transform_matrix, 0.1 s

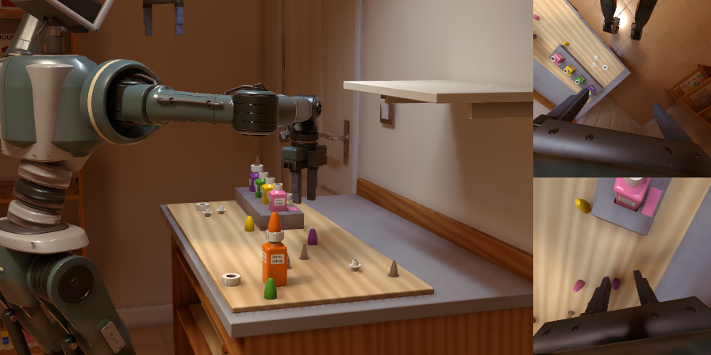R 393 -438 971, 1 0 -100, 100 -8 1, 40. L 412 60 1359, 0 0 -100, 0 100 0, 110. Base. Camera -931 -1433 1320, 75 63 -18, 64 -77 0
right matrix: 0.080 0.997 0.007 0.393 0.997 -0.080 0.002 -0.438 0.002 0.007 -1.000 0.971; gripper: 0.040
left matrix: -1.000 0.000 0.000 0.412 0.000 1.000 -0.001 0.060 0.000 -0.001 -1.000 1.359; gripper: 0.110
base: 0.000 0.000 0.000

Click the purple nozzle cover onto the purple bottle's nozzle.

right matrix: -0.060 0.998 0.007 0.368 0.998 0.060 0.003 -0.478 0.002 0.007 -1.000 0.951
